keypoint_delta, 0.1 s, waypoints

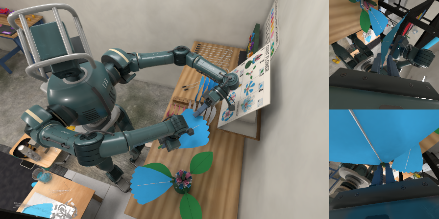R -32 773 366, -30 95 8, 39 20 -90, 9. L 119 677 464, -73 48 -49, -21 -84 -50, 17. Base. Camera 1877, -3 81 59, 100 3 0

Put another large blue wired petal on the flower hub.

R501500501502501490495497507 L505496504501499500501499500 B500500500
